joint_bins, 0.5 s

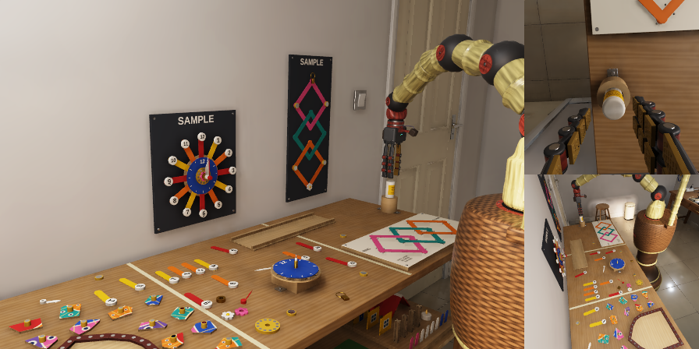R joints 30 54 16 49 0 61 -36, 720 -399 164, 0 -1 -100, -10 100 -1, 54. Torso joints 263. Base. Camera -344 1097 527, 77 -60 -21, -62 -79 1

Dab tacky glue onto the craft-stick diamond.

127 134 129 125 128 125 129 85 128 128 128 128
